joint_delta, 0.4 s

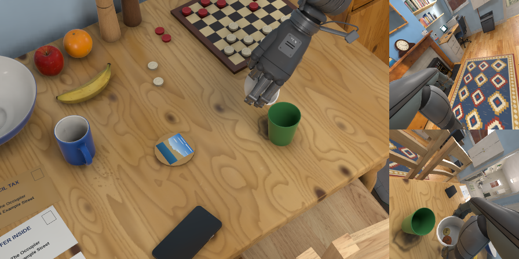R joints -20 60 127 15 -79 40, 379 -621 900, -14 -37 -92, 95 -32 -1, 67, tips 18 12 148, 29 96 149, 8 97 149, -12 51 67, -26 49 61. L joints 38 16 101 13 -101 13, 729 265 1028, 0 0 -100, -100 0 0, 114, tips 18 13 147, 25 -124 148, 5 -124 149, -15 -125 145, -33 -123 122. Torso joints 811. Camera 1193 -582 1816, -59 -14 -80, -20 98 -3

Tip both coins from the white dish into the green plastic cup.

R588264505202337213485t501518498i499491499m500491498r500500500l501499500
